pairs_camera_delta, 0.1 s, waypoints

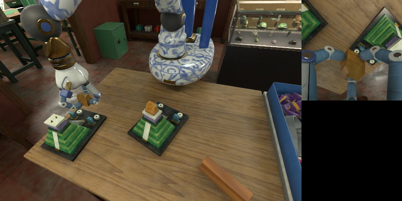R -221 8 496, 9 71 69, -96 -12 25, 34, tips 0 -23 131, 22 12 132, -23 13 133. Base. Camera 1318, -7 -72 -69

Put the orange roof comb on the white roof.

position x=-109 y=+37 z=+5 rotation rx=-0.3 ry=+0.0 rz=+0.6 grip=-14 thumb thumb_x=+0 thumb_y=+2 thumb_z=-1 index index_x=-14 index_y=-2 index_z=-8 middle middle_x=+14 middle_y=-4 middle_z=-7 | base forward=+0 left=+0 turn_left=+0.0
